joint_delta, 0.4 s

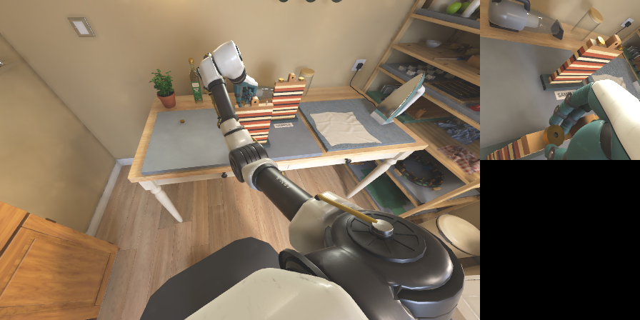R joints 60 4 69 -31 -104 46, 618 -351 294, 0 0 -100, 46 -89 0, 19, tips 14 30 124, 24 65 126, 6 63 126, -9 40 59, -21 40 53. Torso joints 340. Base. Head -29 49. Camera 82 -41 666, 55 -31 -78, -48 -88 2

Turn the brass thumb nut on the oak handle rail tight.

R444616656889538097511t500494500i500505500m500505500r500500501l500500501 B500500500
